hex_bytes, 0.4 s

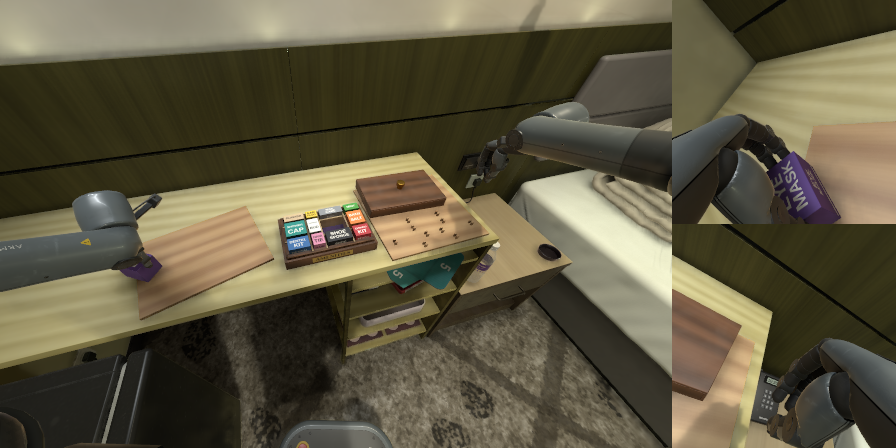R 431 420 592, -1 100 -1, 2 1 100, 13, tips 17 32 124, 25 62 125, 6 62 124, -13 40 66. L -499 498 352, 0 100 0, 96 0 -27, 67, tips 17 -4 124, 27 -87 124, 6 -87 125, -13 -40 67. Base. Camera 561, 0 73 69, 100 0 0

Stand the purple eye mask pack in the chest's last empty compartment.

800800800800800800DD48008008008008008008008008008008008008017FE7A38008008007CD8007987FE8008398038008357FF8027FE7CB800800800
